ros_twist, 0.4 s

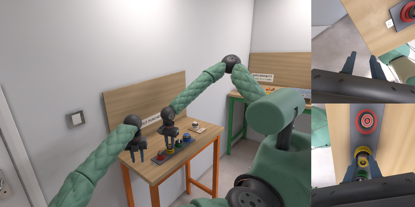R 621 11 58, 0 1 -100, 95 32 1, 27. L 598 268 107, 0 0 -100, -68 -74 0, 35. Base. Camera -59 674 673, 72 -61 -33, -67 -74 -9

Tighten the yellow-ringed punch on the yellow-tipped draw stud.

right_twist: {linear: {x: 0.000, y: 0.000, z: 0.000}, angular: {x: 0.01, y: -0.01, z: 0.01}}
right_gripper: {position: 0.041}
left_twist: {linear: {x: -0.001, y: 0.000, z: 0.001}, angular: {x: 0.00, y: 0.00, z: 0.00}}
left_gripper: {position: 0.035}
cmd_vel: {linear: {x: 0.000, y: 0.000}, angular: {z: 0.000}}
